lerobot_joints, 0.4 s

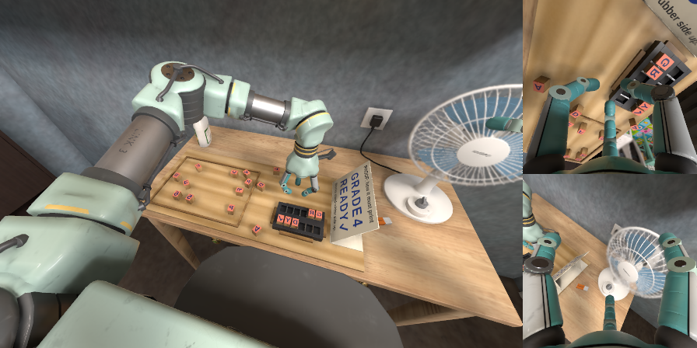R joints 49 73 -1 135 -124 91 -77, 448 -314 388, 84 36 -41, 33 -93 -15, 142, tips 0 -82 147, 71 41 147, -71 41 147. L joints 100 13 -108 92 -105 88 -67, 494 17 79, -2 -1 -100, -44 -90 1, 36, tips 0 26 146, 22 -13 146, -23 -13 147. Torso joints 271. Base. Head 16 47. Camera 102 20 546, 66 19 -73, 28 -96 0
{"right_j1.pos": 49.2, "right_j2.pos": 73.3, "right_j3.pos": -0.6, "right_j4.pos": 135.0, "right_j5.pos": -123.8, "right_j6.pos": 90.5, "right_j7.pos": -76.8, "right_grip.pos": 100, "right_thumb_x.pos": 0.0, "right_thumb_y.pos": -81.8, "right_thumb_z.pos": 146.7, "right_index_x.pos": 70.7, "right_index_y.pos": 40.8, "right_index_z.pos": 146.7, "right_middle_x.pos": -70.7, "right_middle_y.pos": 40.8, "right_middle_z.pos": 146.7, "left_j1.pos": 99.8, "left_j2.pos": 13.3, "left_j3.pos": -108.2, "left_j4.pos": 91.5, "left_j5.pos": -105.2, "left_j6.pos": 88.0, "left_j7.pos": -67.0, "left_grip.pos": 25, "left_thumb_x.pos": 0.0, "left_thumb_y.pos": 26.2, "left_thumb_z.pos": 146.5, "left_index_x.pos": 22.3, "left_index_y.pos": -12.8, "left_index_z.pos": 146.3, "left_middle_x.pos": -22.9, "left_middle_y.pos": -13.1, "left_middle_z.pos": 146.7, "t1.pos": 270.9, "forward.pos": 0.0, "left.pos": 0.0, "turn_left.pos": 0.0, "pan.pos": 16.3, "tilt.pos": 46.7}

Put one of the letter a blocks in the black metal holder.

{"right_j1.pos": 49.0, "right_j2.pos": 73.3, "right_j3.pos": -0.5, "right_j4.pos": 135.0, "right_j5.pos": -123.7, "right_j6.pos": 90.5, "right_j7.pos": -76.9, "right_grip.pos": 100, "right_thumb_x.pos": 0.0, "right_thumb_y.pos": -81.8, "right_thumb_z.pos": 146.7, "right_index_x.pos": 70.7, "right_index_y.pos": 40.8, "right_index_z.pos": 146.8, "right_middle_x.pos": -70.7, "right_middle_y.pos": 40.8, "right_middle_z.pos": 146.8, "left_j1.pos": 97.8, "left_j2.pos": 17.7, "left_j3.pos": -107.8, "left_j4.pos": 78.3, "left_j5.pos": -106.4, "left_j6.pos": 91.0, "left_j7.pos": -36.9, "left_grip.pos": 26, "left_thumb_x.pos": 0.0, "left_thumb_y.pos": 26.2, "left_thumb_z.pos": 146.0, "left_index_x.pos": 22.0, "left_index_y.pos": -12.6, "left_index_z.pos": 145.6, "left_middle_x.pos": -23.4, "left_middle_y.pos": -13.2, "left_middle_z.pos": 146.6, "t1.pos": 270.9, "forward.pos": 0.0, "left.pos": -0.2, "turn_left.pos": 0.0, "pan.pos": 16.3, "tilt.pos": 46.7}
